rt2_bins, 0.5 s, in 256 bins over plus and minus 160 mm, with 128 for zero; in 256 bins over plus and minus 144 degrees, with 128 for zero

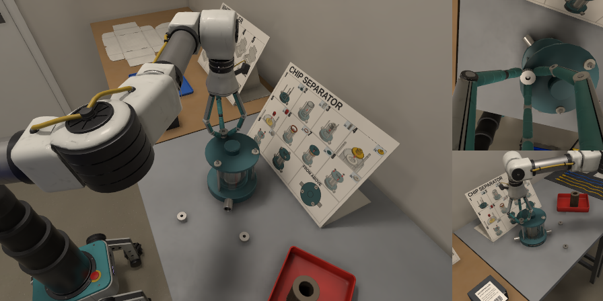R 655 -110 170, 0 0 -100, -21 -98 0, 22, tips 0 -17 198, 16 9 199, -15 9 198. Base. Camera 421 -658 705, 28 64 -72, 91 -41 -1

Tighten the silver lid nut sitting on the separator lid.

0 128 129 135 128 128 128 205 128 113 132 148 140 135 109 139 134 128 128 128
